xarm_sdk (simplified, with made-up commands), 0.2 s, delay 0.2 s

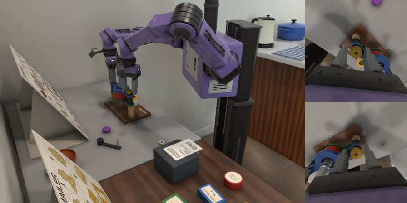R 509 -95 150, 0 0 -100, 12 -99 0, 43. L 435 79 150, 1 0 -100, 82 -57 1, 42. Base. Camera 489 1142 613, -13 -89 -44, -99 16 -2
right.set_servo_cartesian([509.4, -95.4, 149.7, -179.8, 0.1, 7.1])
right.set_gripper_position(387)
left.set_servo_cartesian([435.3, 79.2, 150.1, 179.5, 0.0, 55.5])
left.set_gripper_position(381)
base.move(0.0, 0.0, 0.0)

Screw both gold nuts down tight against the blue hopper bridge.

right.set_servo_cartesian([509.2, -95.4, 149.6, -179.9, -0.1, 66.0])
left.set_servo_cartesian([435.3, 78.9, 150.3, 179.5, 0.4, 94.9])
